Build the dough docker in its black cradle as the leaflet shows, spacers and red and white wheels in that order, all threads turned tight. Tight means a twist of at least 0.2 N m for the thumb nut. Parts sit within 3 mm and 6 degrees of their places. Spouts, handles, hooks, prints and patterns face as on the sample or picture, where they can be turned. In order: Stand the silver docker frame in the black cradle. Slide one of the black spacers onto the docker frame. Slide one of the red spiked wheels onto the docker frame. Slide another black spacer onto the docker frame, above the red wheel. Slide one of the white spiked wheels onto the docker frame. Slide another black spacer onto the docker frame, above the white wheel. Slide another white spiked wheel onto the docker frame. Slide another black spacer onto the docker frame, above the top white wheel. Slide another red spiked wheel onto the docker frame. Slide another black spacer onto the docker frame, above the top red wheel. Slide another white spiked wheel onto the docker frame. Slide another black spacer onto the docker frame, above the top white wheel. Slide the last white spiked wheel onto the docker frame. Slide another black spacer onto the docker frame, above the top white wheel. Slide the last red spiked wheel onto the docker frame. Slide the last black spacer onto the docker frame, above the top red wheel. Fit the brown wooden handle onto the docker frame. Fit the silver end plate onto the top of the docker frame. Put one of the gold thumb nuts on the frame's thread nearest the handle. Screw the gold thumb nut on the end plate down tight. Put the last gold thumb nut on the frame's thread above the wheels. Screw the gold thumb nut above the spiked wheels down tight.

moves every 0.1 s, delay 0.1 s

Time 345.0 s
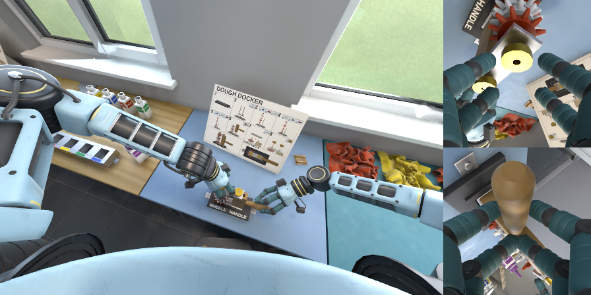C556 R537653290421557477475436427020t518480631i519516631m481506630r481495631e621574257 L503631301534593511468500595036t519526631i519474631m481474631r481526631e416547303

L498502501500476500500t500496500i500505500m500504500r500496500
L497503503500456500500
L498503502500459499500i500505500m500504500r500496500
L499501501501477499500t500496500i500505500m500504500r500496500
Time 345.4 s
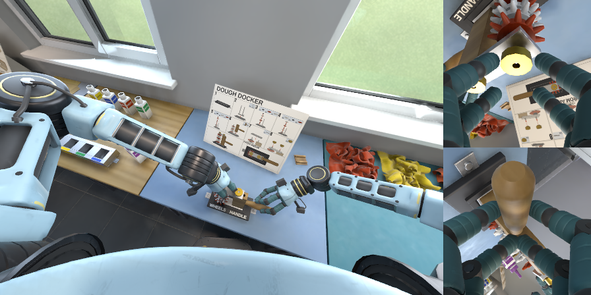C556 R537653290421557477475436427020t518480631i519516631m481506630r481495631e621574257 L503632302527594522437500578028t519522631i519478631m481478631r481523631e418552304

Li500505500m500504500r500496500
Lt500496500i500501500m500504500r500496500
Lt499500500i500502499m500501500r500499500
L499500499500504500500t500497499i500507497m500505498r500495498
